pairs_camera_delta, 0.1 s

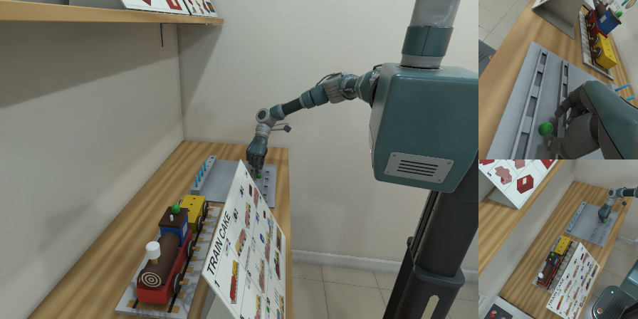R 86 40 1239, -2 91 42, -39 38 -84, 17, tips 15 24 124, 15 69 125, 6 43 74, -10 41 66, -21 39 60. Base. Camera 615, 3 -90 -43

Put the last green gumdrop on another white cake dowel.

position x=+0 y=+15 z=+6 grip=-1 thumb thumb_x=+0 thumb_y=+0 thumb_z=+0 index index_x=+1 index_y=+0 index_z=+0 middle middle_x=+0 middle_y=+1 middle_z=+0 ring ring_x=+0 ring_y=+0 ring_z=+0 little little_x=+0 little_y=+0 little_z=+0 | base forward=+0 left=+0 turn_left=+0.0
